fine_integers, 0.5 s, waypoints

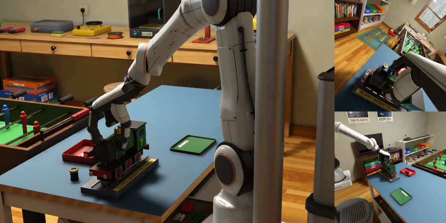R 575 -142 913, -1 0 -100, 99 15 -1, 48, tips 22 30 177, 34 99 178, 9 99 178, -15 61 79, -31 60 72. Base. Camera -428 1000 1482, 55 -78 -30, -83 -56 -3
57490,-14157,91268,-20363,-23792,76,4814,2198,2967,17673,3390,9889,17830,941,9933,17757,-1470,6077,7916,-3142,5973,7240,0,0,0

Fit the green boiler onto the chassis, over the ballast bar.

57481,-14151,90143,-20569,-23655,77,3340,2394,5667,17075,3249,8566,17524,877,8825,17384,-1420,6055,7911,-3078,5963,7252,-1,-11,-1
